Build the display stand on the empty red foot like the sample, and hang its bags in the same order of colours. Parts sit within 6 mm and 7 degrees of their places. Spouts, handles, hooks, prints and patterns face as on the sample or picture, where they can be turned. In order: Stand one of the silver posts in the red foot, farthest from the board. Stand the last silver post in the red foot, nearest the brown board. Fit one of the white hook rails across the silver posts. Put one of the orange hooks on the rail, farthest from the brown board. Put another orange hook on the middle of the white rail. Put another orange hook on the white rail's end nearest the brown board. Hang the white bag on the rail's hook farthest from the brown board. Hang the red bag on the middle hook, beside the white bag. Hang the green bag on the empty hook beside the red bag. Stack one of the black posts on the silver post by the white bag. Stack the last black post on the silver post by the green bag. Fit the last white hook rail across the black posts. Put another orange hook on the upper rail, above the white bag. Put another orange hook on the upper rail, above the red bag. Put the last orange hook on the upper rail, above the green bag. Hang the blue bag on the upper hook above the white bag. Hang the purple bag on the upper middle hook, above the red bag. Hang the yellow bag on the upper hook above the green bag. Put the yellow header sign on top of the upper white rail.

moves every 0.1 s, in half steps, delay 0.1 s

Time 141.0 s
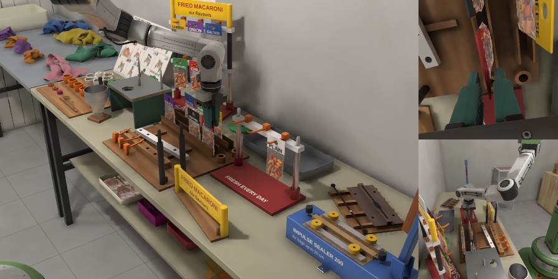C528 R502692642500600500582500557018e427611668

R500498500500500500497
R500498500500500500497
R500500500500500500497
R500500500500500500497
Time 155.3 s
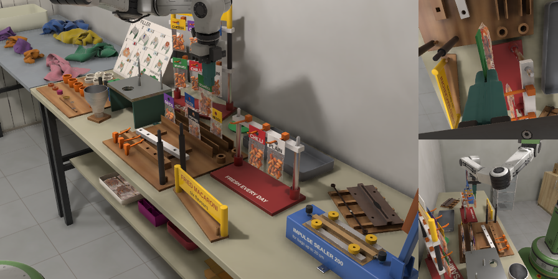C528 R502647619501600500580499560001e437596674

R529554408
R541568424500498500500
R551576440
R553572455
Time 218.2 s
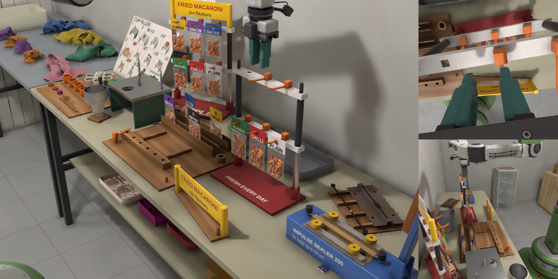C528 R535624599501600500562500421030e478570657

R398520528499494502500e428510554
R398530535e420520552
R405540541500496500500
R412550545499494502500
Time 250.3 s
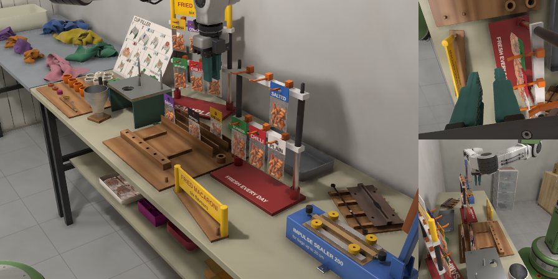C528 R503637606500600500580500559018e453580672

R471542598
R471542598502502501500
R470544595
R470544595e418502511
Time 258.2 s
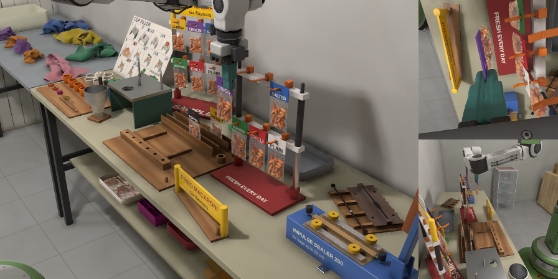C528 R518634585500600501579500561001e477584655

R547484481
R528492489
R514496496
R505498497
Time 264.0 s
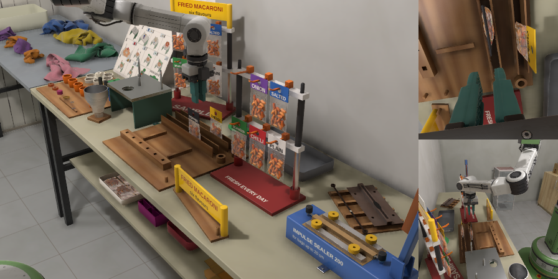C528 R492675654500600499582500557018e414598676

R498510508
hold
hold
hold
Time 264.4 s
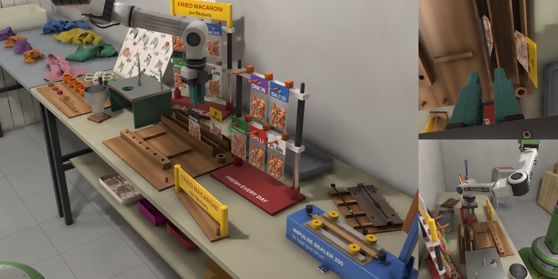C528 R491678657500600500582500558018e412599675

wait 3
R501498498
hold
hold
R500500500
R502500501
R510500501
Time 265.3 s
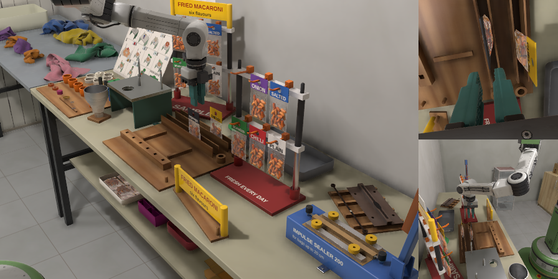C528 R491678657500600500582500558018e413599675

R522500502
R540500505
R554500508
R560504507
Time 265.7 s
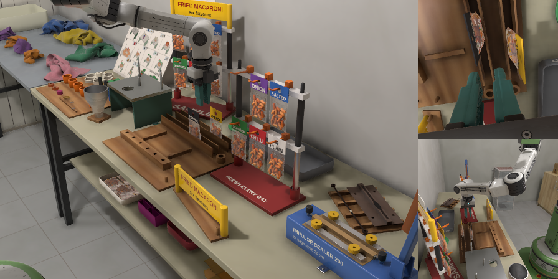C528 R497678658500600500582500558018e417599675

R560510509e560500493
R546524507
R532538505
R516548503
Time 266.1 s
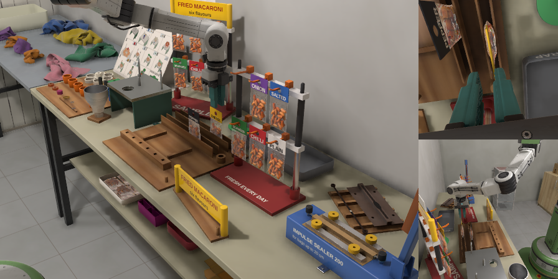C528 R508682659500600500582500558018e429600673

R504548501
R500538500
R498524499
R500510500
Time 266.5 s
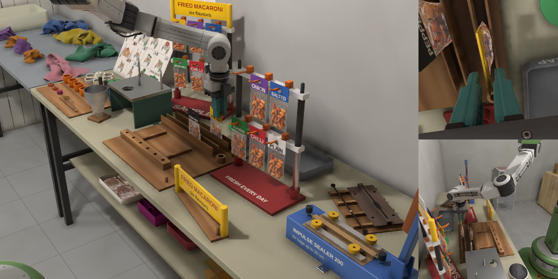C528 R510691659500600500582500558018e432605670

hold
hold
R500498500500500500497
hold
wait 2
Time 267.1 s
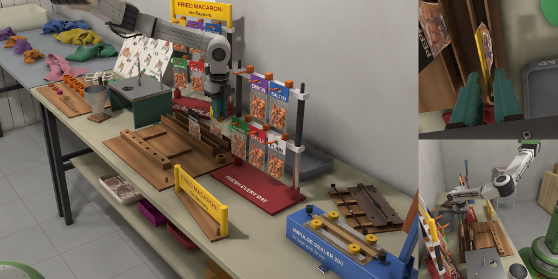C528 R510691660500600500582500558018e432606670

R498500499500500500497
R498500499500500500497
hold
R501500498500500500497
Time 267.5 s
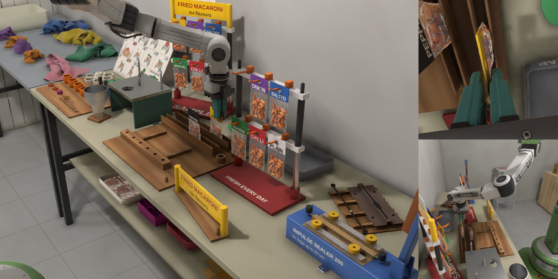C528 R509691660500600500582500558012e432606670

hold
R500498500500500500497
hold
hold
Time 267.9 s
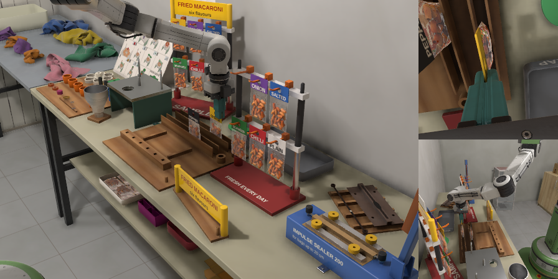C528 R510691660500600500582500558002e432606670

R500500500
R500500500500500500497
hold
hold
R500486500
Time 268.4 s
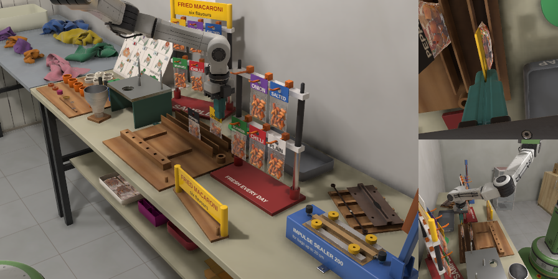C528 R510691660500600500582500558001e432606670

R500468500
R500440500e497466518
R499418496
R498400485
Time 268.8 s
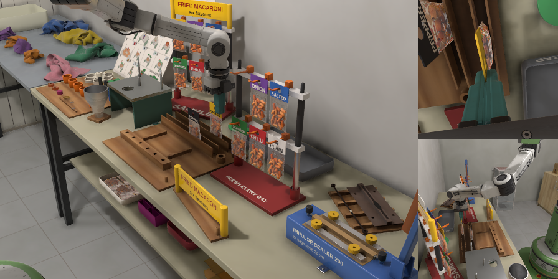C528 R510685660500600500582500558001e431603672

R496394470
R496396455e503452518
R496404443499498502500e513454514
R495410432e521462508
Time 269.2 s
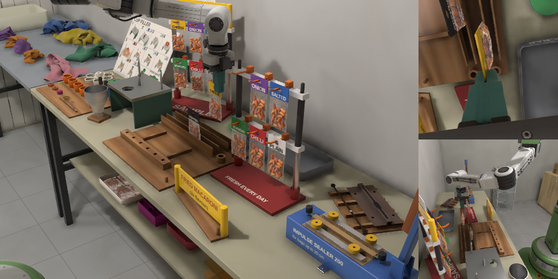C528 R509663654501600500582500558001e430593676

R493416425e524468505
R493420419e530468503
R493422417500498500500e537466501
R494428413
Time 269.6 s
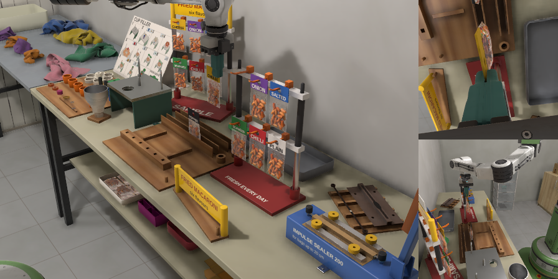C528 R508645638500600500581500558001e435585678

R492440406
R492460398
R497478395500498500500
R510492401
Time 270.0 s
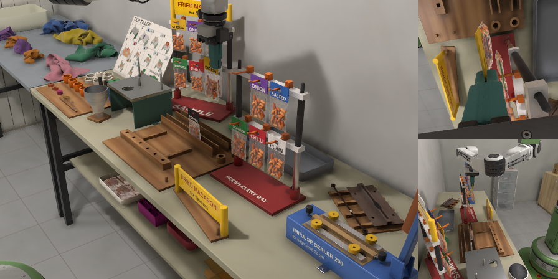C528 R506632618500600500581499559001e447580675

R526498412e581502459
R542500427498498501500e574496459
R551498446
R541498468
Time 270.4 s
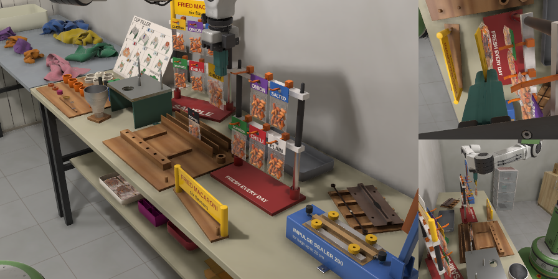C528 R511631599500600500580500560001e464581666

R525500485
R512500495
R506500500
R502500501
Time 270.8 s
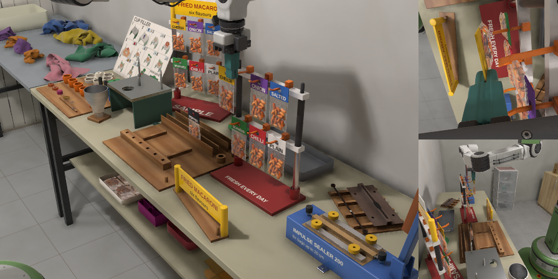C528 R518631595500600500580501561001e470580662

hold
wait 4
R498500501
hold
hold
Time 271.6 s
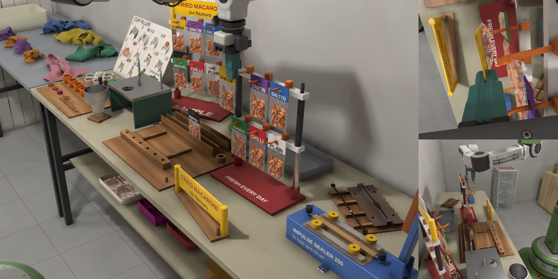C528 R518631595500600500580500561001e470580662

hold
R505498504
R510498509501498498500
R513500512
R515504513500500500500
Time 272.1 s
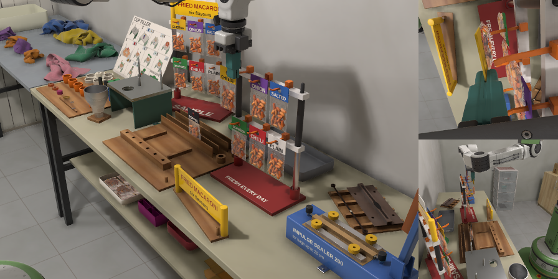C528 R519631596500600500579500561001e470580662

R517506513
R517508513
R517508513
R519506514
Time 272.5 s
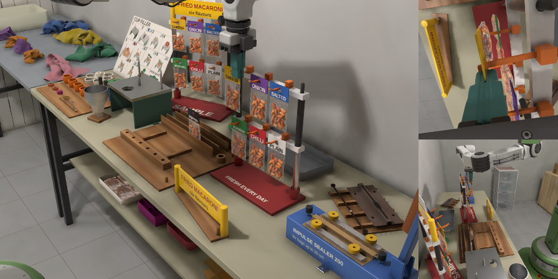C528 R522632599500600500579500561001e470581662

R517506513
R517506513
R514506510
R510504507
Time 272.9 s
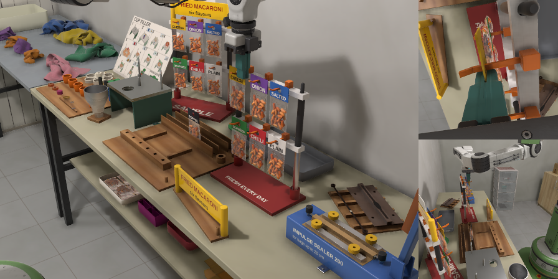C528 R526634602500600500579500561001e470581662

hold
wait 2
R500500500500500500510
R500500500500500500509
hold
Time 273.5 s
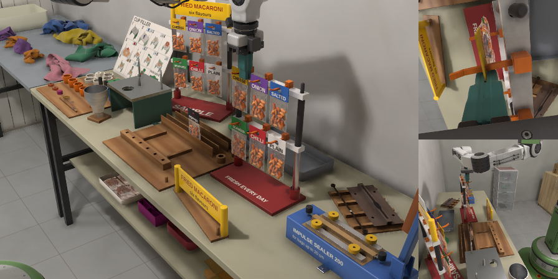C528 R527635603500600500579500561001e470581662

hold
hold
hold
R498492499
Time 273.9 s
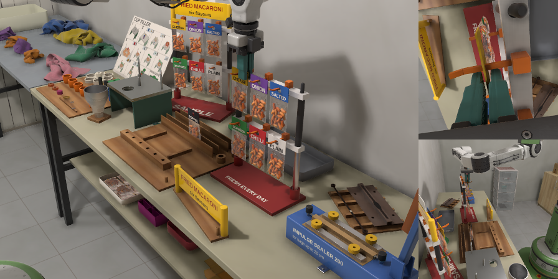C528 R527635603500600500579500561010e470581662

R498480499
R499462498500500500534
R497444495e508464502
R488444484500502500500
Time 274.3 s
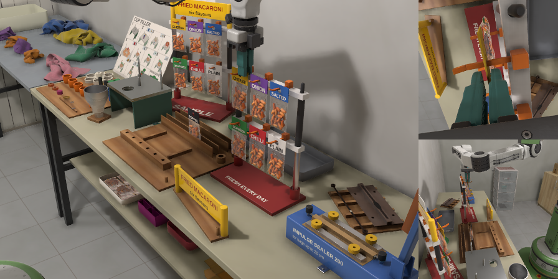C528 R527631603500600500579500561010e470580662

R475462470500504500500
R461482449500504500500
R447492430500504500500
R436498419500506500500e528504475
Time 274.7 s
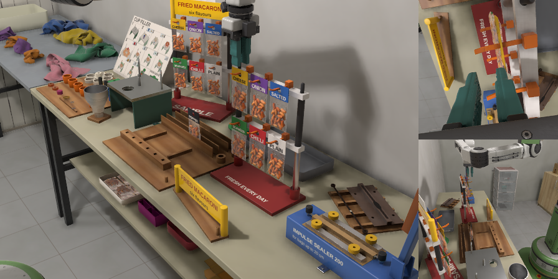C528 R522622596500600500581500559026e473575661

R434502414e537494467
R432510411500504500500e541478466
R434524414499506502500e543488459
R438542421e541514452
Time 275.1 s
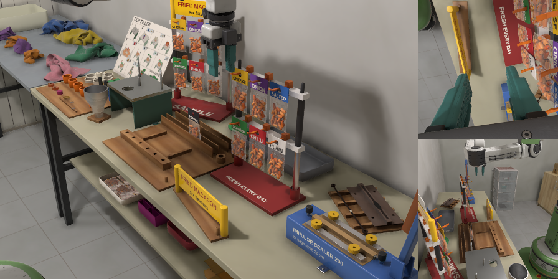C528 R508623578501600500582499557044e480574655

R444562427499504502500
R453578440500504500500
R464590454500504500500
R476600468500504500500
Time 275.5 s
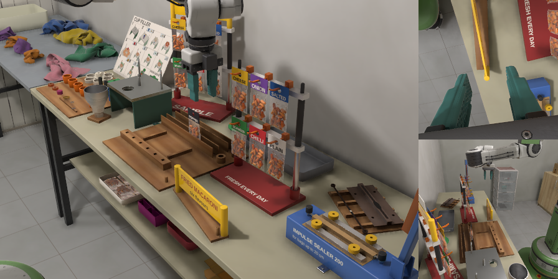C528 R496635563500600500584500554044e488580645

R488606484e492556485
R496610493e479566494
R499610498e472570496
R498602499e474560497
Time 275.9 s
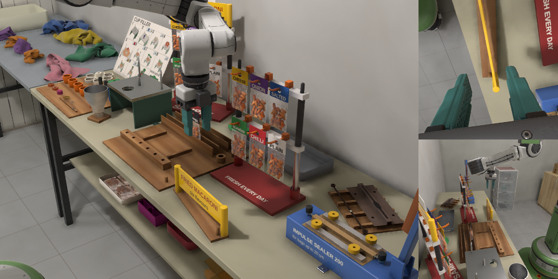C528 R493658558500600501585500552044e486594640

R499588502e480542496
R502568501
R500542500
R500522500
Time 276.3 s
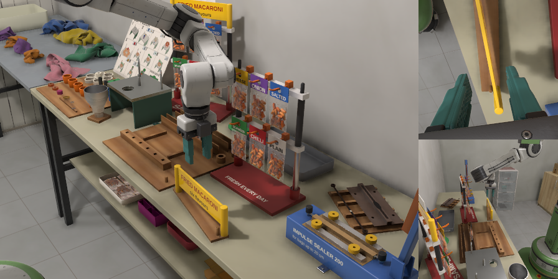C528 R493676558500600500585500552044e482604639

hold
R500502500
R500500500
hold
hold
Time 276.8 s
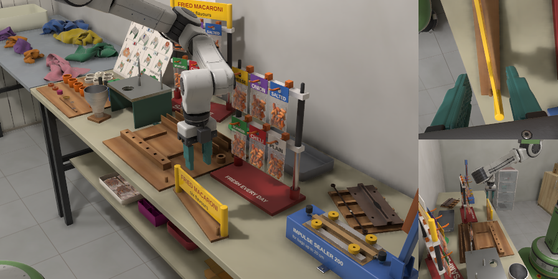C528 R493680558500600500585500552044e481605639

R500506500500500500480
R500514500
R500528500
R500542500
R500554500
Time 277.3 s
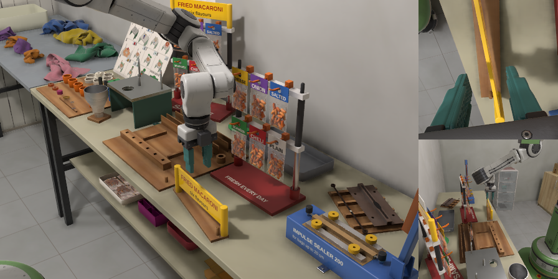C528 R493684558500600501585500552040e480607638

R500562500
R500558500
R498550499e492518491
R500534500e498510493
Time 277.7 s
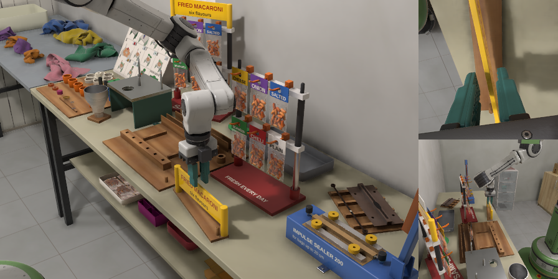C528 R493696558500600500585500552024e478613636

R500520500
R500508500
hold
hold
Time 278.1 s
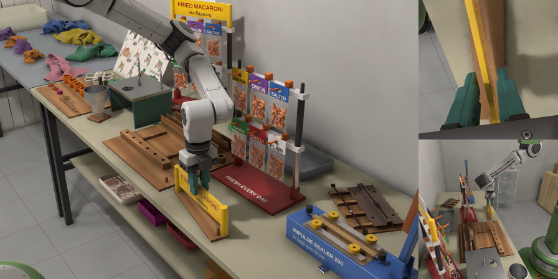C528 R493701558500600500585500552024e477615635

R500498500498500499476
hold
R500500500500500500500
hold
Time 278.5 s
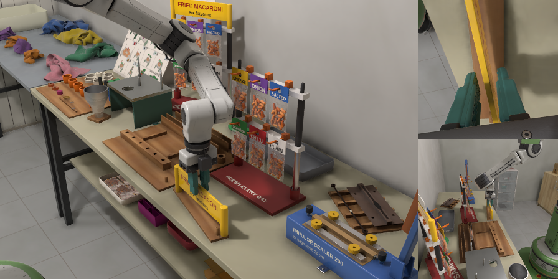C528 R493701558500600500585500552022e477615635

hold
hold
hold
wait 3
R500486500
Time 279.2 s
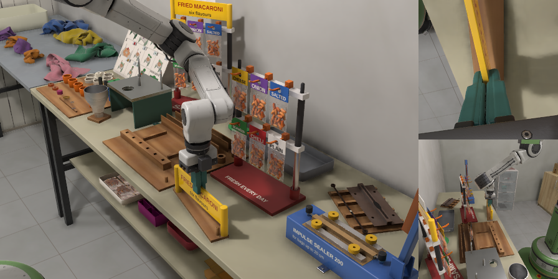C528 R493701558500600500585500552006e477615635

R500472500
R500446500
R500424500
R500404500e520456516
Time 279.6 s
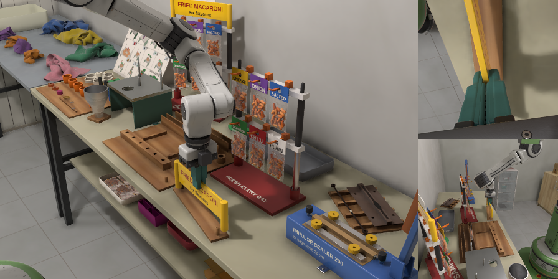C528 R493695558500600500585500552005e478612636

R500396500e523450515
R500392500e521450513
R498392499e520452510
R498392499e521452508
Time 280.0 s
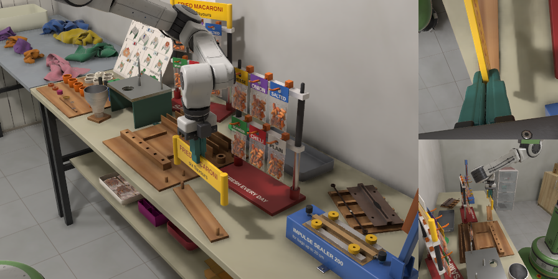C528 R493674558500600500585500552005e482602640

R500394500e522450504
R503394503e520448502
R507394504e518448503
R517398513500498500500e513440512
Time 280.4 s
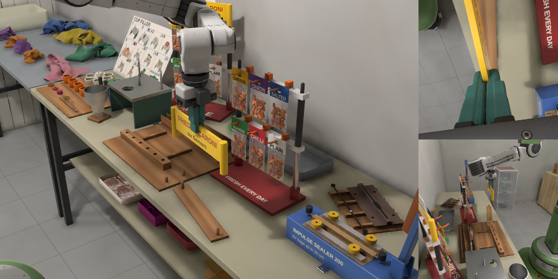C528 R493651559500600500585500552005e487592641

R531402524
R544408534500496500500
R553414540
R558420544500496500500
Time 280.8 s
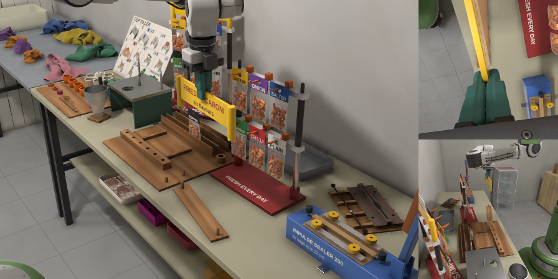C528 R499630563500600500584500554005e488579645

R562424545500496500500e489448524
R564430550e487424523
R568438553500496500500e484426525
R573452557
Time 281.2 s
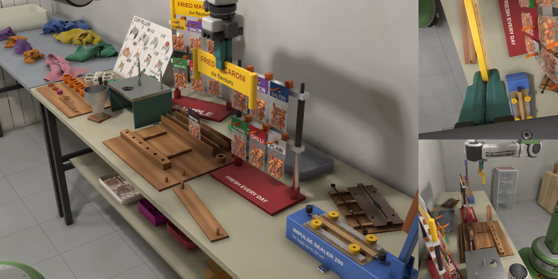C528 R512614573500600500583500555005e485567650

R581468559500496500500
R583484564500496500500e491488510
R581494563501494498500e494490507
R573500557501494498500e500496500
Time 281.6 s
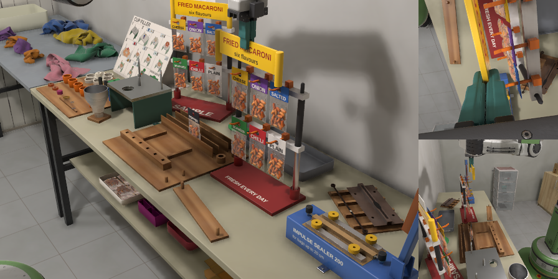C528 R529606586499600499582501558005e483560653

R562500545e506496493
R541502531501498498500
R522500517501498498500
R510500507
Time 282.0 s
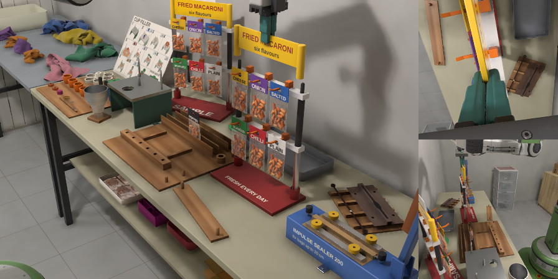C528 R542606596500600499580501560005e483559653

R505498504
hold
R500498500
hold
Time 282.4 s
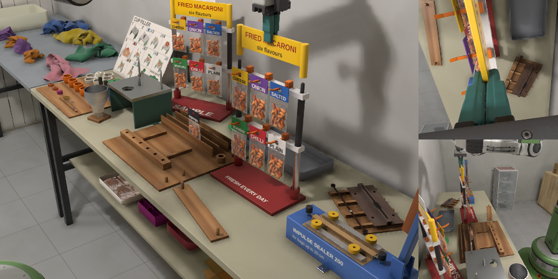C528 R544606597500600499580500561005e483559653

hold
R498506499
R498512499
R498518499
R498520499
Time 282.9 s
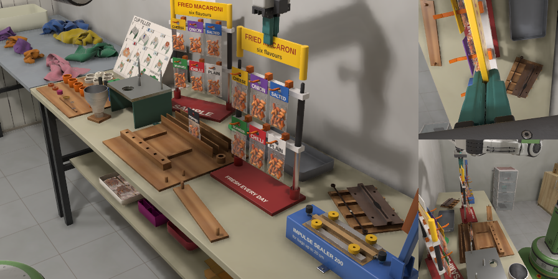C528 R544608597500600499580500561005e483560653

R501518498
R501514498
hold
R500502500500500500500
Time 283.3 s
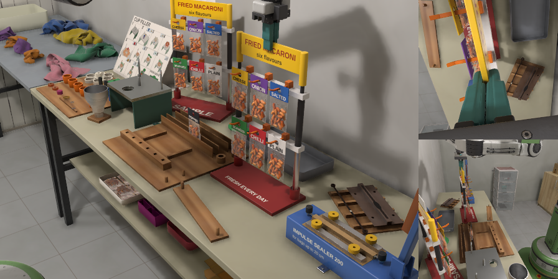C528 R544612597500600500580500561005e483563653

R500500500
hold
hold
R498504499
R498512501
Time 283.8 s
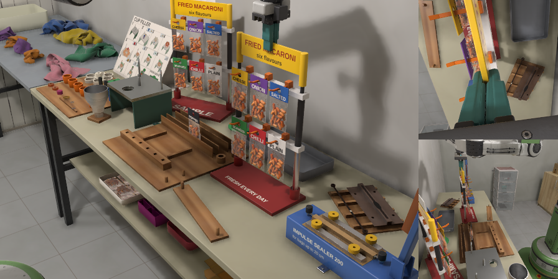C528 R544612597500600500580500561005e483563653

R498520501
R498524501
R496522501
R496518501
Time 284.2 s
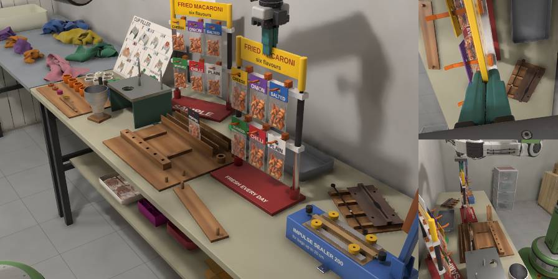C528 R543616597500600500580500561005e483565653

Re497502503
hold
hold
hold
